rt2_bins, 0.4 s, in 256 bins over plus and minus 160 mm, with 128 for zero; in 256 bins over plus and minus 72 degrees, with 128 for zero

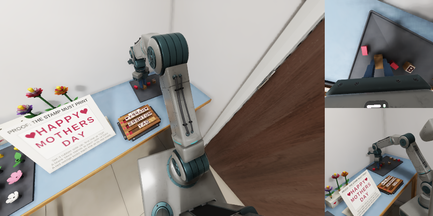R 607 89 30, 0 0 -100, 65 -76 -1, 23. Camera -4 129 532, 59 -18 -79, -28 -96 0

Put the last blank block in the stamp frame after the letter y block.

0 128 128 142 128 128 128 255
